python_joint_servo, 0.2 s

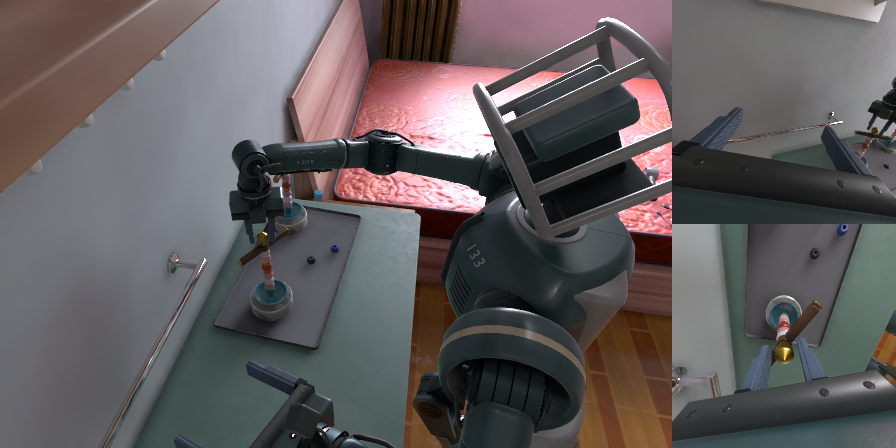R joints 83 10 -70 60 -105 103 108, 572 -65 1032, -1 1 -100, -88 -47 0, 36. L joints -1 42 59 142 -104 77 -5, 367 394 1237, 98 -16 -14, -19 -97 -16, 110. Torso joints 431. Base. Camera 151 594 1769, 26 -69 -68, -94 -34 0
right.servo_j([1.456, 0.180, -1.216, 1.040, -1.834, 1.796, 1.888])
right.gripper.move(0.036)
left.servo_j([-0.020, 0.730, 1.035, 2.478, -1.824, 1.351, -0.083])
left.gripper.move(0.110)
torso.move(0.431)
base.move(0.000, 0.000, 0.000)

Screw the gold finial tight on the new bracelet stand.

right.servo_j([1.471, 0.181, -1.248, 1.034, -1.807, 1.783, 1.412])
left.servo_j([-0.021, 0.729, 1.035, 2.478, -1.824, 1.351, -0.085])
